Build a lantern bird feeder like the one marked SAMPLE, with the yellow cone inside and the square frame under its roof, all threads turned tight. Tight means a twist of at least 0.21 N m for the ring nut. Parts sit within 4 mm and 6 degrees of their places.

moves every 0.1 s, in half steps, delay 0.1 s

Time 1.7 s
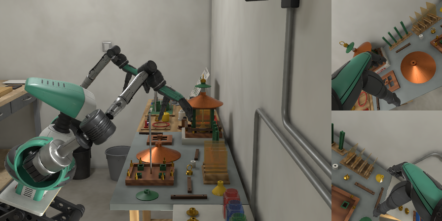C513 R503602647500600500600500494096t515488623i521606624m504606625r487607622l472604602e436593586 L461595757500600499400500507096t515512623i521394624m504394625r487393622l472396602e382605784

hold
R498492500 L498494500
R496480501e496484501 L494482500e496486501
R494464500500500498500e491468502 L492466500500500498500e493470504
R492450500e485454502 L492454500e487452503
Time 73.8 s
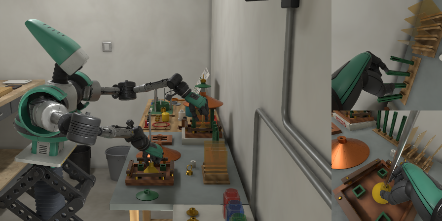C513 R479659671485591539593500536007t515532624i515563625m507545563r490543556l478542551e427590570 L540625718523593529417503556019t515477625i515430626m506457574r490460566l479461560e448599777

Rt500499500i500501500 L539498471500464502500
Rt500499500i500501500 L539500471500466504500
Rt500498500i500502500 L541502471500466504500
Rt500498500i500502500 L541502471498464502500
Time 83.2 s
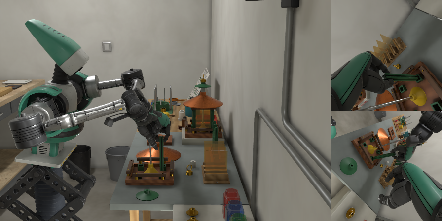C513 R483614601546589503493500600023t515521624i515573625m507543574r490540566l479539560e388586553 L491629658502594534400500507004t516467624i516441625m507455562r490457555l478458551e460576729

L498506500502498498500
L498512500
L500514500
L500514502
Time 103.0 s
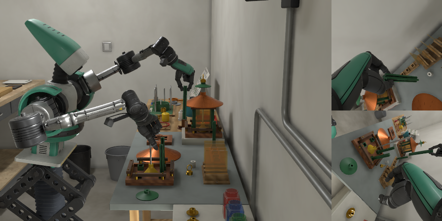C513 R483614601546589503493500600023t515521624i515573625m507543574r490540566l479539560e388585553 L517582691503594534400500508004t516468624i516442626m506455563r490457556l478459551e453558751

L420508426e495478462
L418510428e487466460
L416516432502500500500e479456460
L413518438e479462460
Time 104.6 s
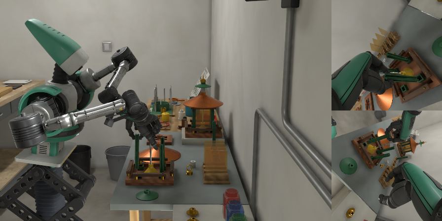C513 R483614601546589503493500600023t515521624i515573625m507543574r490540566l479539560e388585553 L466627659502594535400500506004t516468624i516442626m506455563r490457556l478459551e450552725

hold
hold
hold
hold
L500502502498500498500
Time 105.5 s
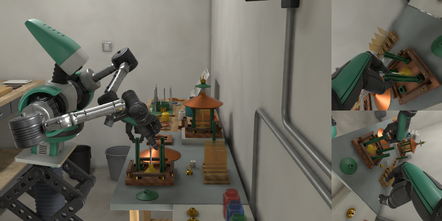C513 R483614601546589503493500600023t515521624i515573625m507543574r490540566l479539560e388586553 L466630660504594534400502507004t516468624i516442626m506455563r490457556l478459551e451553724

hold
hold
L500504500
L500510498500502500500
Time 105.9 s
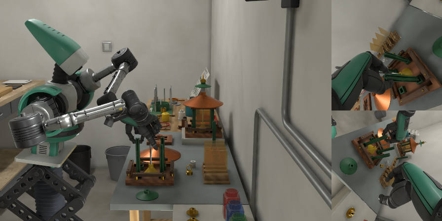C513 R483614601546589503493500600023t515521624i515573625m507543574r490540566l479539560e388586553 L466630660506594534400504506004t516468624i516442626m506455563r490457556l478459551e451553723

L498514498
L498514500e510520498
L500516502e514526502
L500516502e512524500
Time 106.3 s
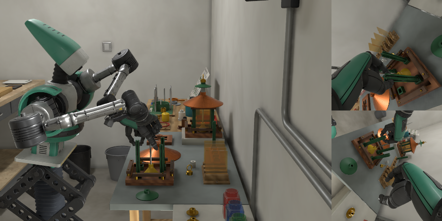C513 R483614601546589503493500600023t515521624i515573625m507543574r490540566l479539560e388585553 L466633659506594534400504507004t516468624i516442626m506455563r490457556l478459551e452556723

L500516500e510522498
L500516500e510522500
Le506516500
hold
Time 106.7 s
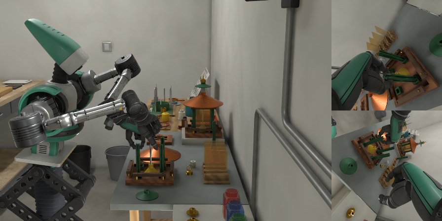C513 R483614601546589503493500600023t515521624i515573625m507543574r490540566l479539560e388585553 L466637660506594534400504507004t516468624i516442626m506455563r490457556l478459551e454561723

L500498500
hold
hold
hold
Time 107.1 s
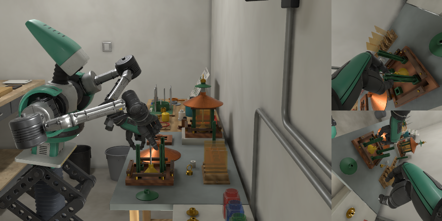C513 R483614601546589503493500600023t515521624i515573625m507543574r490540566l479539560e388586553 L466637660506594534400504507004t516468624i516442626m506455563r490457556l478459551e455561723

Lt501495499i500506498
Lt499500500i500501500
Lt500501500i500499500
Lt500501500i500498500
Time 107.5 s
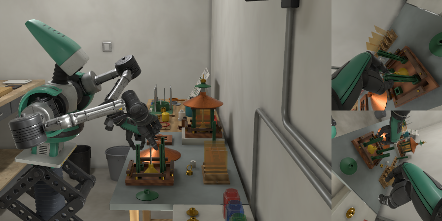C513 R483614601546589503493500600023t515521624i515573625m507543574r490540566l479539560e388586553 L466637660506594534400504507005t515469624i516442626m506455563r490457556l478459551e455561723

Lt500502500i500498500
Lt500503500i500497500
Lt500508500i499490500m500501504r500502504l500501503
Lr500501504
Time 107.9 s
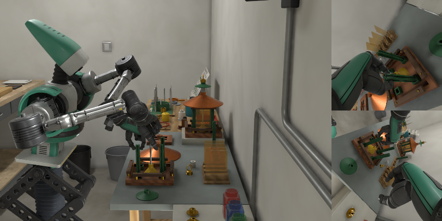C513 R483614601546589503493500600023t515521624i515573625m507543574r490540566l479539560e388586553 L466637660506594534400504507009t515471625i516439626m506455563r490457556l478459551e455561723

Lt500504500m500501508r500502507l501502506
Ll501501503
Lm500499504r500500503
Lm500500502r500500502l500500502
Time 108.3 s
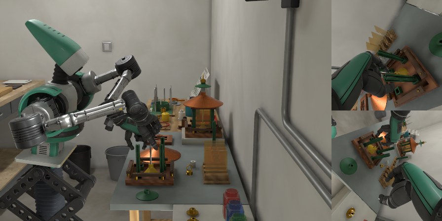C513 R483614601546589503493500600023t515521624i515573625m507543574r490540566l479539560e388586553 L466637660506594534400504507019t515477625i515430626m506457570r490459563l478461556e455561723

Lm500500502r500500502l501500503
Lm500500502l501501502
L500484500m500500502r500500502l501500502
L500458500l500500501
L500430502
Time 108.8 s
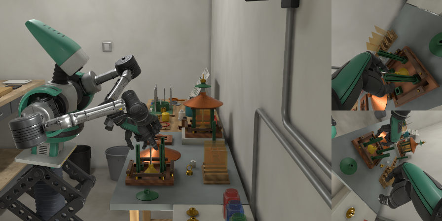C513 R483614601546589503493500600023t515521624i515573625m507543574r490540566l479539560e388586553 L466636659506594534400504507019t515477625i515429626m507457573r490459565l479461559e455561723

L500406502
L498396502e480454520
L500392504e468440517
L502392506e462436519
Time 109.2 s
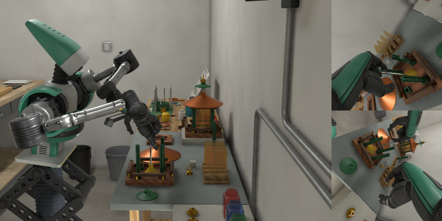C513 R483614601546589503493500600023t515521624i515573625m507543574r490540566l479539560e388586553 L466617660506594534400504507019t515477625i515430626m507457574r490459566l478461560e452553728

L504394510e458438521
L513404524e459446531
L531420547e475468551
L549442567500500502500e491490566
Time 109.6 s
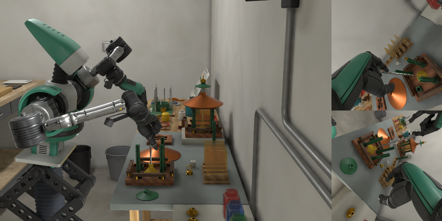C513 R483614601546589503493500600023t515521624i515573625m507543574r490540566l479539560e388585553 L468594662506594534400504506019t515477625i515430626m507457574r490459566l478461560e443540733

L562464575e498504572
L570482578e502514568
L574496578502498500500e505520564
L574504576e503524560
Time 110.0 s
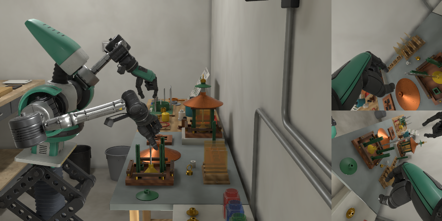C513 R483614601546589503493500600023t515521624i515573625m507543574r490540566l479539560e388585553 L480585678505594534400503506019t515477625i515430626m507457574r490459566l478461560e442540748

L576512574500500500500e503526556
L576516574e503528552
L576518572500500500500e503528546
L576524572e507538542
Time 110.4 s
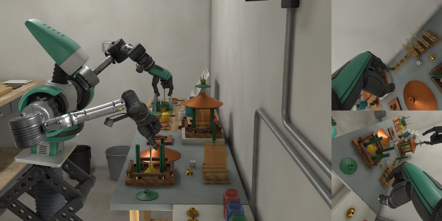C513 R483614601546589503493500600023t515521624i515573625m507543574r490540566l479539560e388585553 L497587695504594534400502506019t515477625i515430626m507457574r490459566l478461560e442546761

L576526570
L576528570500500500500
L576528570
L574532568500500500500
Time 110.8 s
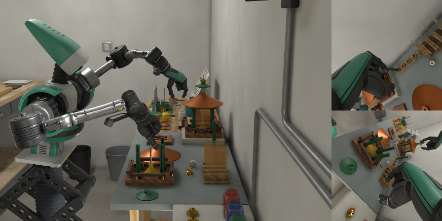C513 R483614601546589503493500600023t515521624i515573625m507543574r490540566l479539560e388586553 L514593710503594534400501506019t515477625i515430626m507457574r490459566l478461560e444554769

L575532566
L577532566
L577536566500500500500e510522502
L575538566e512520496
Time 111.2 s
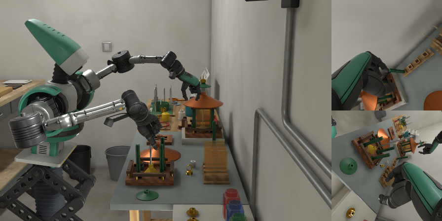C513 R483614601546589503493500600023t515521624i515573625m507543574r490540566l479539560e388585553 L530600725502594534400500506019t515477625i515429626m507457574r490459566l478461560e445561772

L575536564
L575538564
L577538562500500500500
L569548558
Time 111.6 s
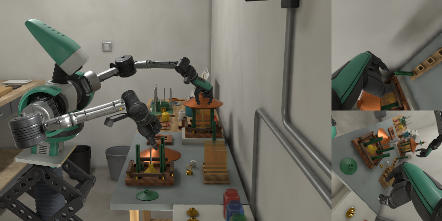C513 R483614601546589503493500600023t515521624i515573625m507543574r490540566l479539560e388586553 L546609740502594535400500506019t515477625i515429626m507457574r490459566l478461560e449566771

L557562547
L541570531
L520566512e510524490
L506548500e504514498
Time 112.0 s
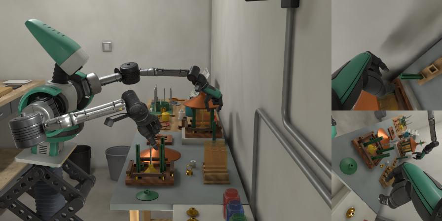C513 R483614601546589503493500600023t515521624i515573625m507543574r490540566l479539560e388586553 L559622752501594535400499506019t515477625i515430626m507457574r490459566l478461560e454575765

L500520498
hold
hold
hold
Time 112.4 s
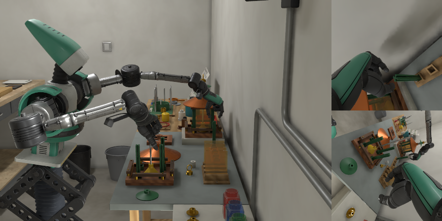C513 R483614601546589503493500600023t515521624i515573625m507543574r490540566l479539560e388586553 L560628752502594535400500506019t515477625i515430626m507457574r490459566l478461560e454577765

hold
L500500498
hold
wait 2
L498520500
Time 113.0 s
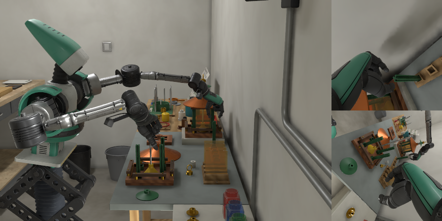C513 R483614601546589503493500600023t515521624i515573625m507543574r490540566l479539560e388586553 L560628752502594535400500506019t515477625i515430626m507457574r490459566l478461560e455577765

L498540500
L498546502500502500500
L500538500
L500522500
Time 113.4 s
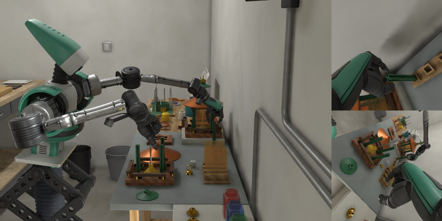C513 R483614601546589503493500600023t515521624i515573625m507543574r490540566l479539560e388586553 L559636752502594535400500507019t515477625i515430626m507457574r490459566l478461560e455580766

hold
hold
Lt500496500i500505500
Lt500494500i500508500
hold
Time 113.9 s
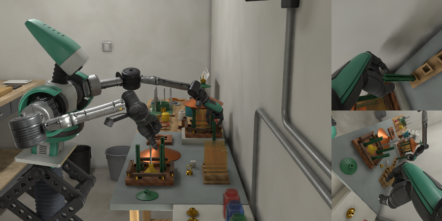C513 R483614601546589503493500600023t515521624i515573625m507543574r490540566l479539560e388586553 L559638752502594535400500507018t515476625i515430626m507457574r490459566l478461560e455581766

Lt500495500i501508499
Lt500495500i501508500
Li501507500
Lt500499500i500503500
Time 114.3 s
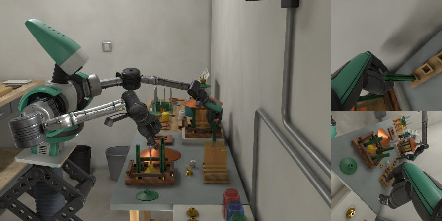C513 R483614601546589503493500600023t515521624i515573625m507543574r490540566l479539560e388586553 L559638752502594535400500507006t515470625i516440626m507457574r490459566l478461560e455581766

Lt500495498i500505497r500500499
Lt500490497i501509496m500500497r500500497l501500498
Lt501488496i502510496
L498496500t501489497m500500497r500500497l501499497
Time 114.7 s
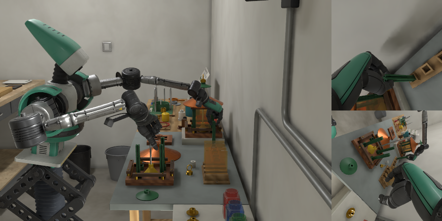C513 R483614601546589503493500600023t515521624i515573625m507543574r490540566l479539560e388586553 L559638752502594535400500507005t515469624i516442625m507457573r490459565l479461559e455581766

L498472500m500500497r500500497
L498444500m500500497l501500497
L498428500m500500497r500500497l500500498
L494422498e494462498
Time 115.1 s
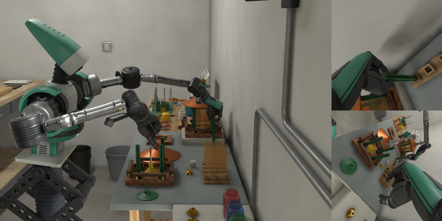C513 R483614601546589503493500600023t515521624i515573625m507543574r490540566l479539560e388586553 L559632752502594535400500507004t515468624i516443625m507456569r490459562l479460556e454579766

L480426490m500500497r500499497l500500498
L460436479
L435456469m500500497r500499497l500499498
L415474456
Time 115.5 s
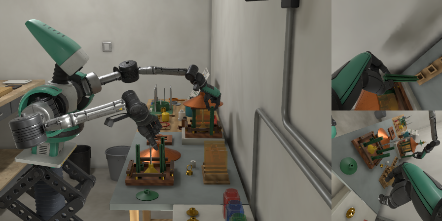C513 R483614601546589503493500600023t515521624i515573625m507543574r490540566l479539560e388586553 L555617749502594535400500507004t515468624i516443625m507456566r490459559l479461553e452571769

L405484450m500499498r500499498l500499499
L403486448e467478535
L403490446m500499498r500499499l500499499e473480525
L405492444e480484518
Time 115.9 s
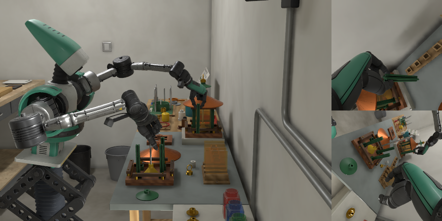C513 R483614601546589503493500600023t515521624i515573625m507543574r490540566l479539560e388586553 L536612739503594534400501507004t515468624i516443625m507455564r490458556l478459552e444566778

L405494442e486486510
L405496442e488484506
L407502440
L409504438
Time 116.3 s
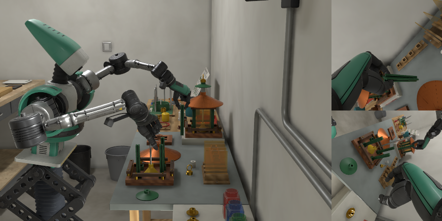C513 R483614601546589503493500600023t515521624i515573625m507543574r490540566l479539560e388586553 L515611726503594534400500507005t515468624i516443625m507455562r490457556l478458551e440563782

L409508434
L412510432e513480470
L414516432e517478460
L416520430e523482453
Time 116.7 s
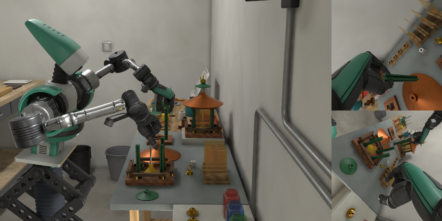C513 R483614601546589503493500600023t515521624i515573625m507543574r490540566l479539560e388586553 L496612712502594534400500507005t515468624i516443625m507455562r490457556l478458551e441560778

L420526428e527484443
L424532426
L430538426
L436542429
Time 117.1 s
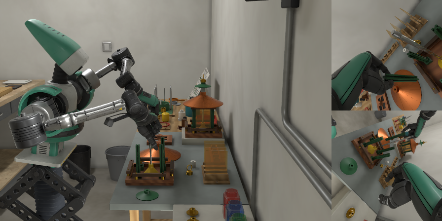C513 R483614601546589503493500600023t515521624i515573625m507543574r490540566l479539560e388586553 L478618697502594534400500507005t515468624i516443625m507455562r490457556l478458551e447556766

L453544445t502490497
L473542465
L488526486
hold
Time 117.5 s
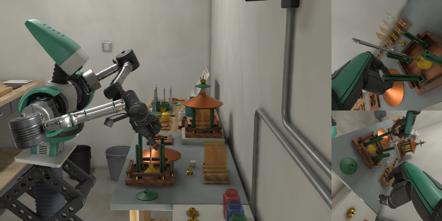C513 R483614600546589503493500600023t515521624i515573625m507543574r490540566l479539560e388586553 L468627684502594535400500506005t516468624i516442625m507455562r490457556l478458551e453557751

hold
hold
L500502500e496492496
L500506500502498498500e500496492
